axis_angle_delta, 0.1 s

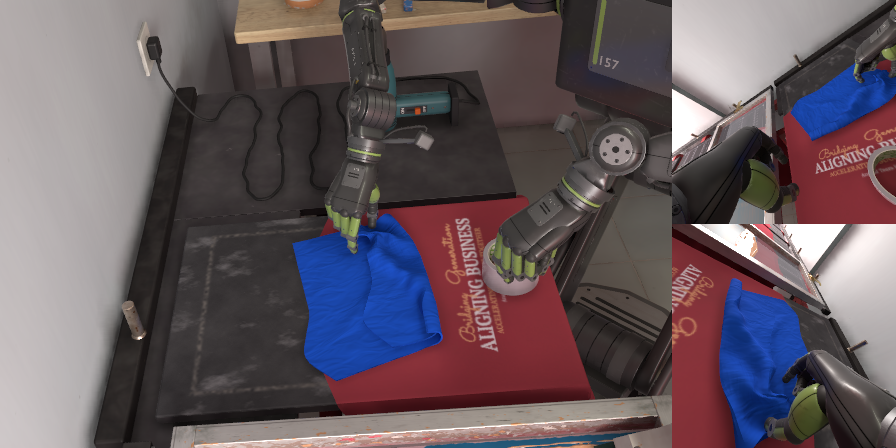R 456 -284 20, -1 1 -100, 96 27 -1, 36, tips 16 11 124, 15 79 125, 6 44 74, -10 40 66, -21 39 60. L 481 53 164, 0 1 -100, -85 52 1, 18, tips 15 -24 125, 15 -70 125, 7 -43 74, -10 -40 66, -22 -39 59. Camera 1164 428 946, -50 -55 -66, -68 72 -8

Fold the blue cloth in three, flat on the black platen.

right position: 0.1 -0.1 0.2; rotation: 0.09 -0.99 0.07 0.1; gripper: 3.4; thumb: -0.1 0.3 0.0; index: 0.0 0.0 0.0; middle: 0.0 0.0 0.0; ring: 0.0 0.0 0.0; little: 0.0 0.0 0.0
left position: 0.0 0.0 0.0; gripper: 1.8; thumb: 0.0 0.0 -0.1; index: 0.0 0.0 0.0; middle: 0.0 0.0 -0.1; ring: 0.0 0.0 -0.1; little: 0.1 0.0 0.0
